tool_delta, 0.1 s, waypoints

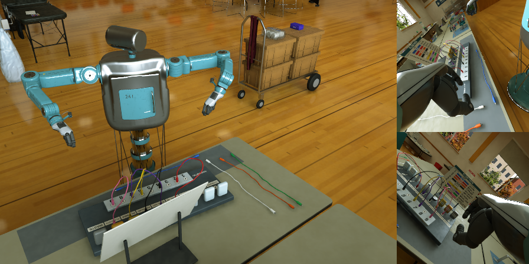R -603 951 1370, 24 93 -29, 59 -38 -71, 10, tips 17 30 106, 18 65 108, 6 44 74. L 57 942 1697, -12 98 12, 56 -3 83, 15, tips 17 -26 106, 18 -68 108, 6 -43 74. Base. Camera 1244, 0 53 85, 100 0 0

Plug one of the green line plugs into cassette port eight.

R499500501500500500499t500500500i500500500m500500500 L502499499501499501500t500500500i500500500m499500500 B491588431
